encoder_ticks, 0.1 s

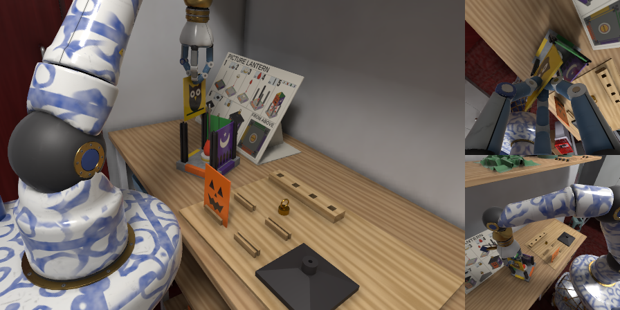R joints -32 31 15 75 -6 74 112, 445 361 264, -2 4 -100, 42 -91 -4, 0, tips 0 -9 147, 6 4 146, -6 4 146. Torso joints 514. Base. Camera 36 -435 496, 50 73 -46, 84 -54 5
1679,2403,2218,2900,1985,2890,3320,0,0,-9,147,6,4,146,-6,4,146,514,0,0,2048

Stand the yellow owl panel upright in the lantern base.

1680,2405,2217,2909,1985,2878,3319,11,-1,10,136,-9,-12,133,9,-12,133,514,0,0,2048
